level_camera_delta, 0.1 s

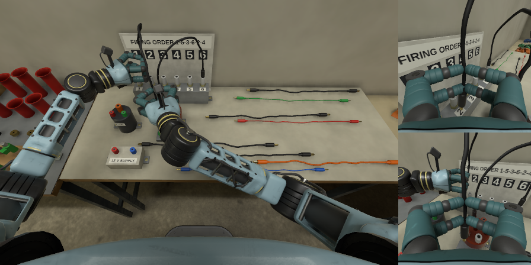R -132 359 373, -42 15 89, 90 1 43, 1, tips 19 -8 109, 19 9 109, -19 9 109, -19 -8 109. L -180 371 530, 75 7 66, 66 0 -75, 0, tips 19 8 109, 19 -9 109, -19 -6 108, -19 7 108. Base. Head 0 57. Camera 571, 0 84 54, 100 0 0

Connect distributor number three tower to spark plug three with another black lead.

R481519539514493506499t500510492i500485488m500485488r500514488 L535491519505502495499t500491493i500515488m500512489r500487489 B500500500 E499500
